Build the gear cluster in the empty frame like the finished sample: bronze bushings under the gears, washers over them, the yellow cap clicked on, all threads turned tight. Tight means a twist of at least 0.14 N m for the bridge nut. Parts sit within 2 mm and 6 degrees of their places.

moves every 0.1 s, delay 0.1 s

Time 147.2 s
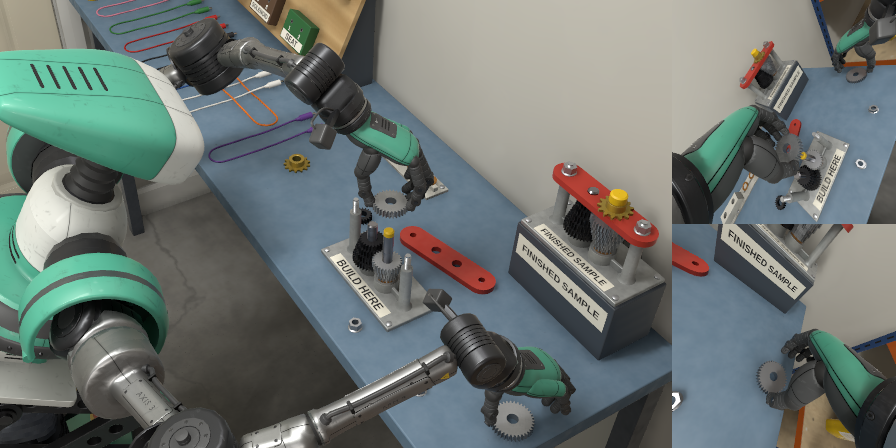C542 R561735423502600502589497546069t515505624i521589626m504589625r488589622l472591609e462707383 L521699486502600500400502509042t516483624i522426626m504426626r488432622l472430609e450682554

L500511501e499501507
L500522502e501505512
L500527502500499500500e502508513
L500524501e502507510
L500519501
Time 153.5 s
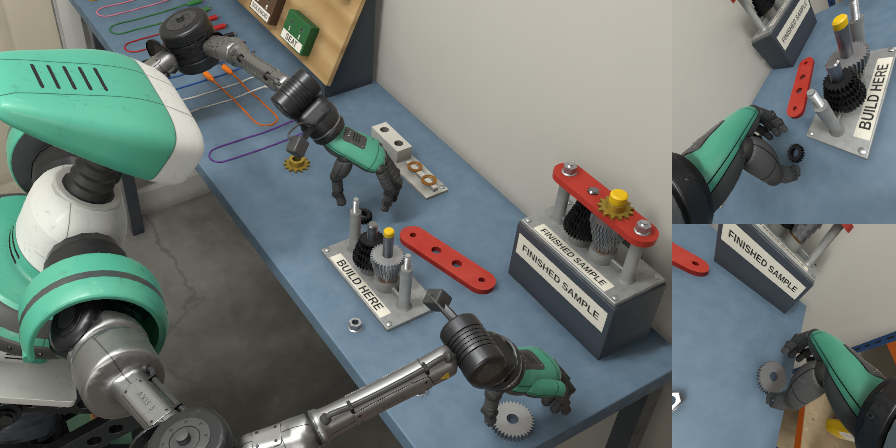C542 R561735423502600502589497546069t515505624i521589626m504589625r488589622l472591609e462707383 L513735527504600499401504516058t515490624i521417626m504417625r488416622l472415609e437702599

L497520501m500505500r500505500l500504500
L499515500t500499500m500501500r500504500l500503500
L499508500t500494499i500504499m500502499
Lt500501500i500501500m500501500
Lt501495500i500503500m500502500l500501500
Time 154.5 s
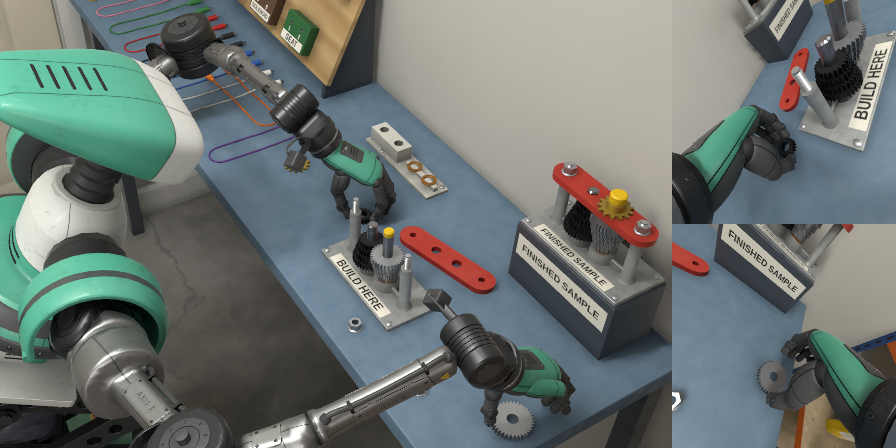C542 R561735423502600502589497546069t515505624i521589626m504589625r488589622l472591609e462707383 L512742527504600499401504516028t516473623i521431624m504428624r488428622l472426610e437705600

L500499500
Lt501495499i500504499m500503500r500503500l500503500
Lt500498499i500504499m500503500r500503500l500503500
Lt500497499r500503500l500503500
Li500503500
Lm500501500
hold
Lt501495500r500501500l500501500
Lm500502500
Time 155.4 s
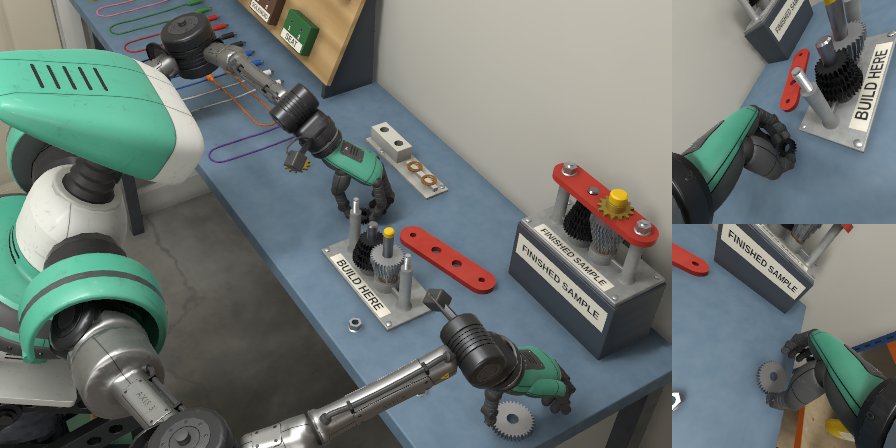C542 R561734423503600502589497546069t515505624i521589626m504589625r488589622l472591609e462707383 L512742527504600499401504516024t515472623i521433625m504432625r488436622l472434610e437705600

Li500504499
Lt500494499m500503500r500501500l500502500
Li500505499r500502500
Lm500503499
Lt500493498i500505499
hold
Lm500503499
L500501500i499505499
Lt501492498
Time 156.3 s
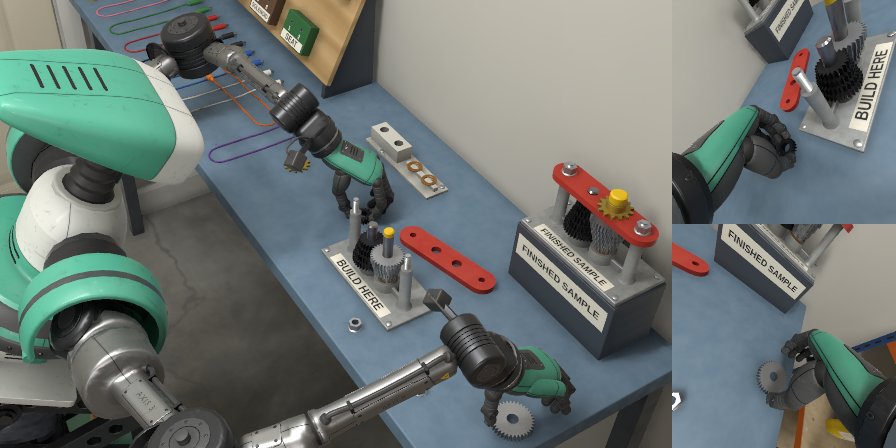C542 R561735423502600502589497546069t515505624i521589626m504589625r488589622l472591609e462707383 L512742527504600499401504516023t515471624i521433625m504433625r488439622l472437609e437705600

hold
Lt501491498i500506499m500504499
Lt501490498i500507499
hold
L500494500
L500481499
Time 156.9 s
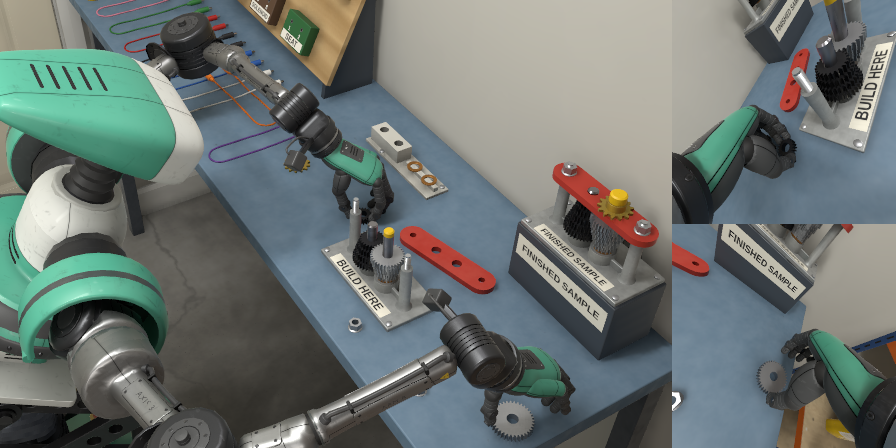C542 R561734423503600502589497546069t515505624i521589626m504589625r488589622l472591609e462707383 L512742527504600499401504516023t516471624i521434626m504433625r488439622l472437609e437705600

L500466495e503483491
L500454489500499500500e505476486
L500449482500497500500
L501450477500496500500
L502453472500496500500
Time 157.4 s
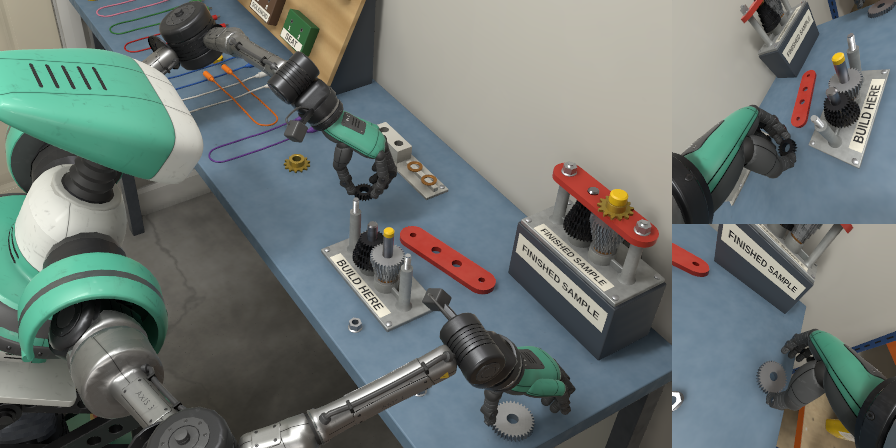C542 R561734423503600501589497546069t515505624i521589626m504589625r488589622l472591609e462707383 L512723522504600499401504514023t516471624i521434626m504433625r488439622l472437609e439697595

L502456467500495500500
L502460462500494500500e511471458
L503467457500494500500
L503482459500494500500
L502502465500495499500
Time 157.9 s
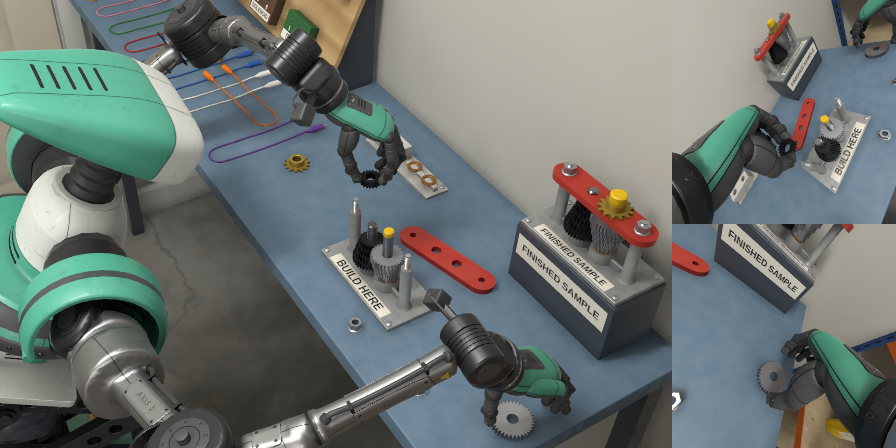C542 R561735423503600501589497546069t515505624i521589626m504589625r488589622l472591609e462707383 L514703503503600500400503504023t516471624i521434626m504433625r488439622l472437609e445684576

L502515477500496499500
L501518489
L500512497
L499506500
L499501500
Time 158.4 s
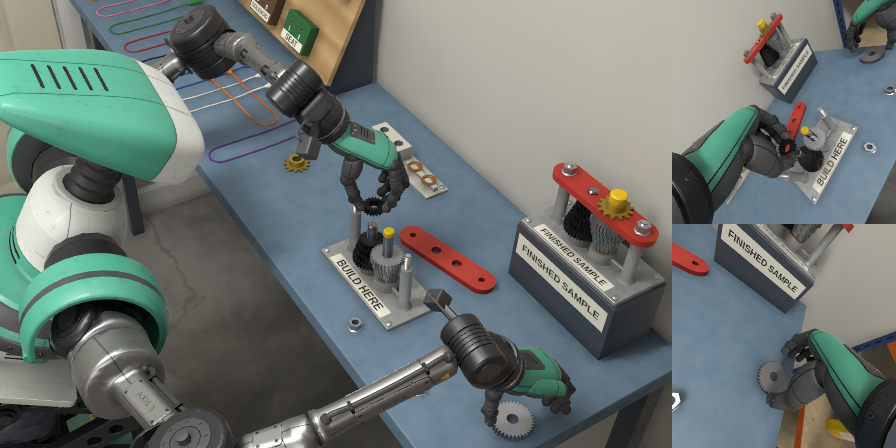C542 R561735423502600501589497546069t515505624i521589626m504589625r488589622l472591609e462707383 L515709495504600500400504500023t516471624i521434626m504433625r488439622l472437609e448684568

hold
hold
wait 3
L500507500
L500515500
L500518501t500490497e501504504
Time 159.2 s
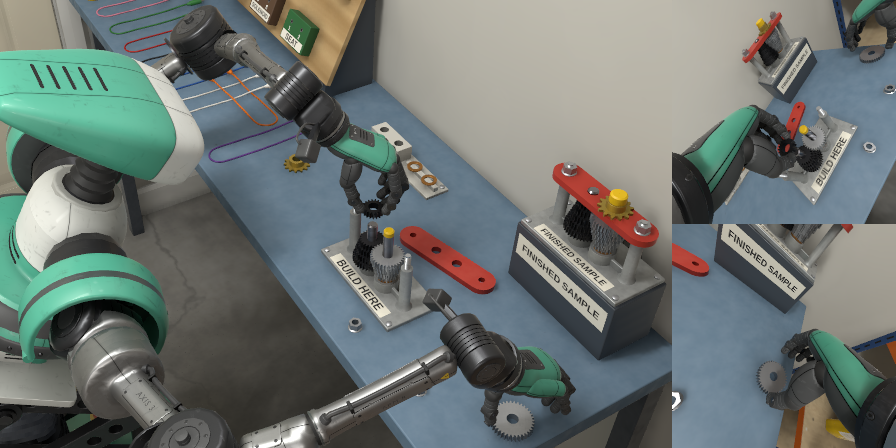C542 R561734423503600502589497546069t515505624i521589626m504589625r488589622l472591609e462707383 L515711495504600500400504500023t516471624i521434626m504433625r488439622l472437609e448685568

L499514500
L499510500
L499508500
L500505500
L500502500
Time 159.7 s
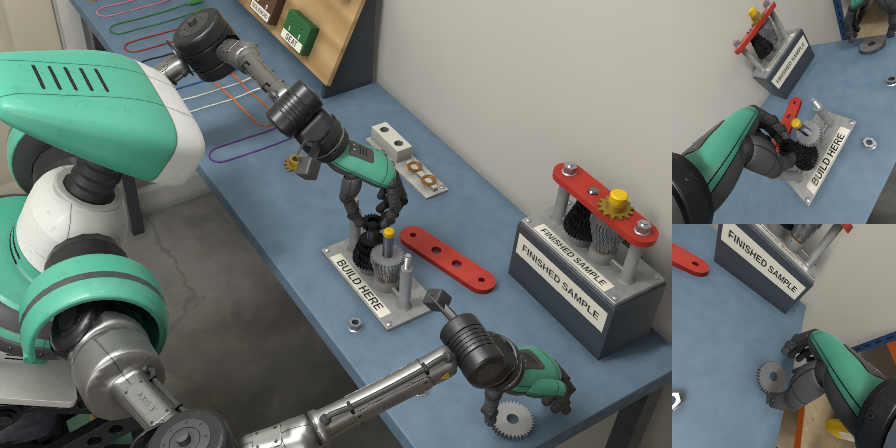C542 R561734423503600502589497546069t515505624i521589626m504589625r488589622l472591609e462708383 L515717495504600500400504500023t515471624i521434626m504433625r488439622l472437609e449687570

hold
hold
L500506500
L500513500
L500515500
L500511501
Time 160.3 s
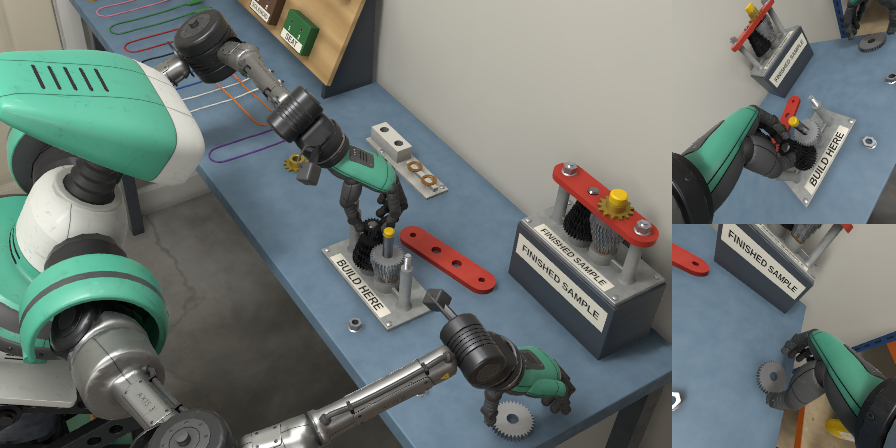C542 R561735423503600502589497546069t515505624i521589626m504589625r488589622l472591609e462708383 L515720495504600500400504500023t515471624i521434626m504433625r488439622l472437609e449688570

hold
L499502500
hold
hold
L500499500
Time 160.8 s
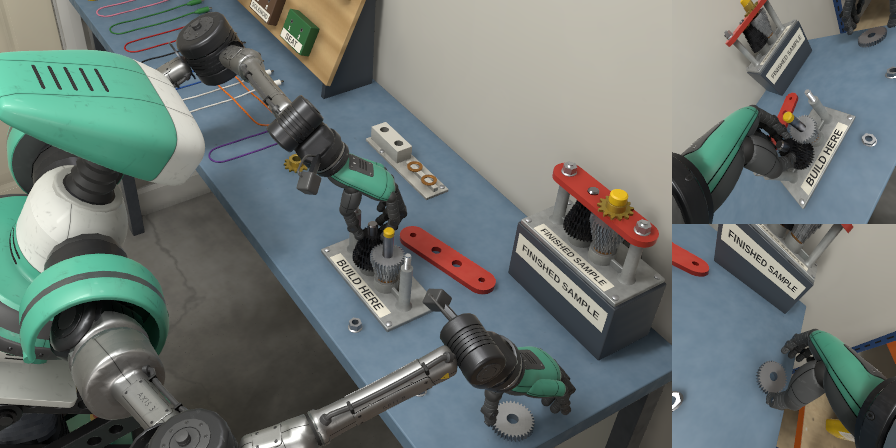C542 R561735423503600502589497546069t515505624i521589626m504589625r488589622l472591609e462708383 L515724495504600500400504500023t515471624i521434626m504433625r488439622l472437609e450689571

R499504499 Lt500495499i500503499m500502500
R497512498 Lt500501500i500501500m500501500
R497517498 L500494500i500499500m500499500r500499500l500499500
R498516499 L500485500t500501500i500498500m500498500r500498500l500498500
R499511500 L499476500t500501500i500497500m500497500r500497500l500497500
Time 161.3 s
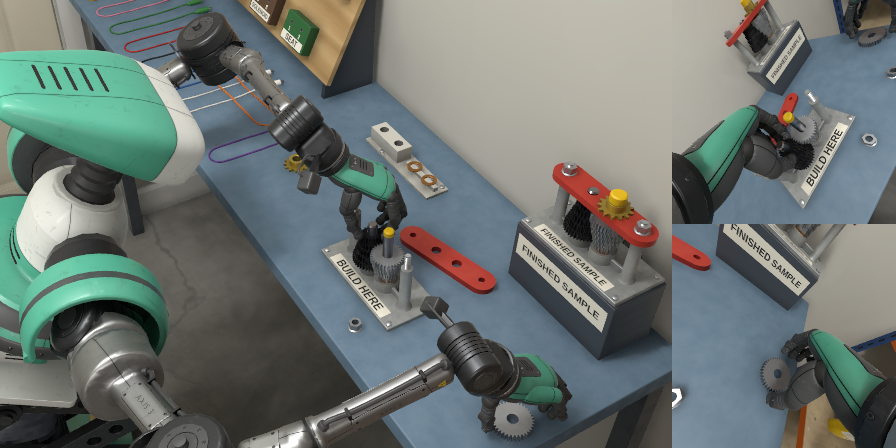C542 R560739423503600502589497546069t515505624i521589626m504589625r488589622l472591609e461709382 L515723495504600500400504500025t515473624i521433626m504433626r488439622l472437609e450689571

L499473500t500503500i500496500m500496500r500495500l500495500e496487493
L499478500t500506500i500495500m500496500r500490500l500490500
Rt501500500 L500489500r500490500l500491500
Lr500494500
hold
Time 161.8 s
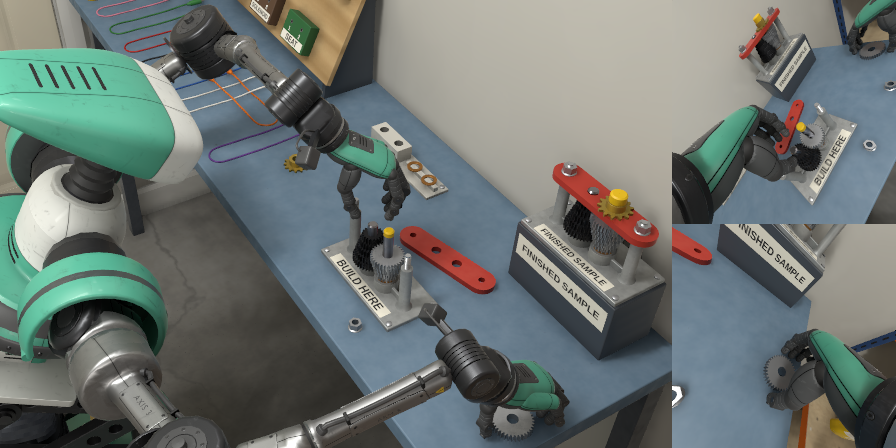C542 R560741423503600501589497546068t514505624i521589626m504589625r488589622l472591609e460709382 L514713495504600500400504500035t515478624i521427626m504427626r488429622l472427610e448685569

Rt502500500 Li500501500
Rt502500500
hold
Rt501506501i500497500m500494500r500495500l500495501
R499500500t501512501i500491500m500489500r500489500l500489501
Rt501513500i500490500m500488500r500488500l500488500
R500500500i500490500m500495500r500495500l500497499
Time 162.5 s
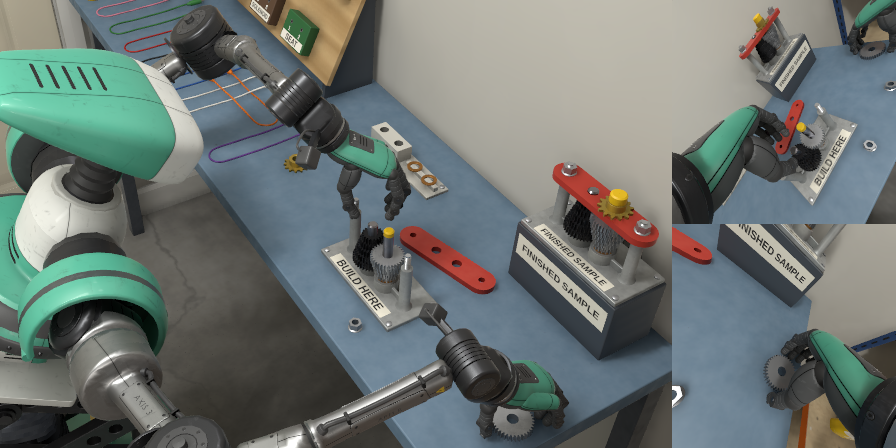C542 R560741423502600501589498546062t515507625i521585626m504583626r488584622l473585610e460709382 L515713495504600500400504500037t515479624i521427626m504427626r488427622l472425610e448685569

Rt500502500i500495500m500501500r500496500l500497500
Ri500499499m500498499r500495500l500496500
Rt500507499i500497499m500496499
Rt501513498i500494499m500495499
Rt501514498
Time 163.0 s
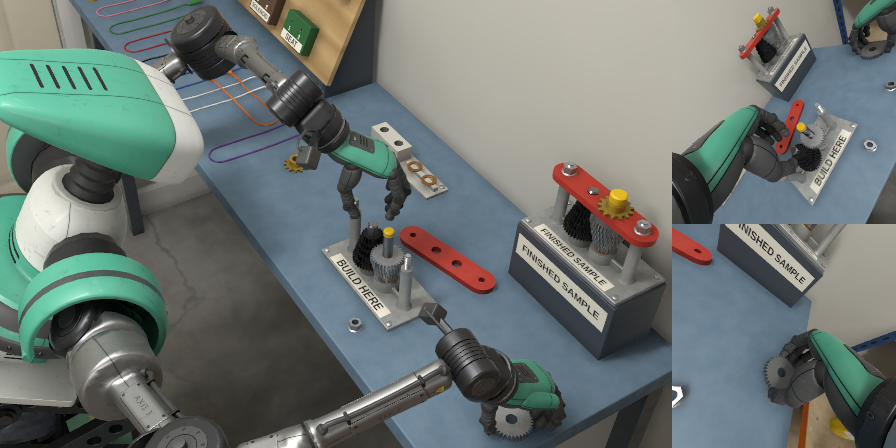C542 R560741423502600501589497546051t515513625i521578625m504579625r488575622l472577609e460709382 L515713495504600500400504500037t515479624i521427626m504427626r488427622l472425610e448685569

Rt501515498i499492499m500494499r500498500l500497500
Ri499491499m500493499
Rr500498500
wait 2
Lt500501500i500498500m500501499
Lt500508502i499490502m500509495r500505498l501501500
Lt500520502i497478501m501525477r501523485l503515496
Lt500528499i495473498m502526462r502533464l506532480
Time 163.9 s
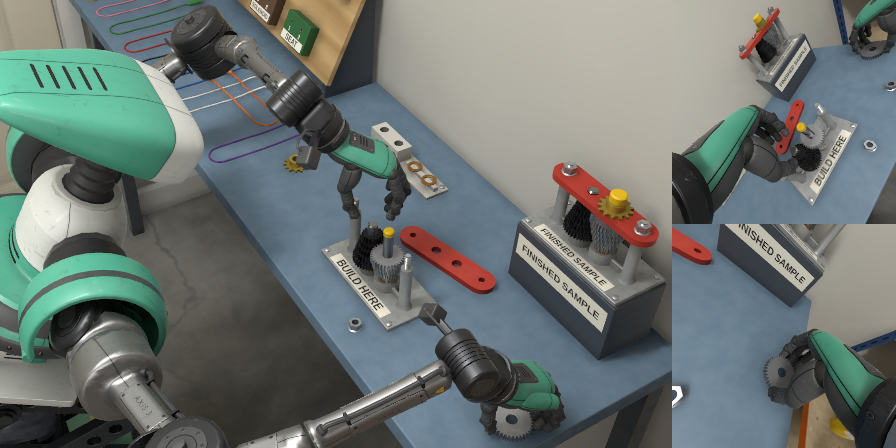C542 R560741423502600501589497546048t515514624i521577625m504577625r488571622l472573609e460709382 L515713495504600500400504500039t515481625i521424626m504430624r488428621l472425610e448685569

Lt500524497i495478496m503517459r501524455l506533462
Lm502505474r501509462l505518458
Rt499515498 Lm500502491r501501483l501503474
Lm500500496l500500488
Lt500501500r500500498l500500496
